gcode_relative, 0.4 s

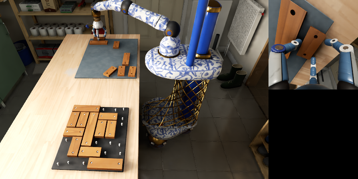R 617 -321 29, 0 0 -100, -2 -100 0, 71, tips 0 -44 147, 38 22 147, -37 22 147. Base. Camera 275 1199 822, 2 -73 -68, -100 -2 -1

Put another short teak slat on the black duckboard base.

G91 G1 X0.1 Y2.8 Z-1.3 A0.0 B0.0 C0.0 S59.3
M100 (thumb) 0.0 7.0 0.1
M100 (index) -5.4 -3.2 0.1
M100 (middle) 6.6 -3.3 0.0
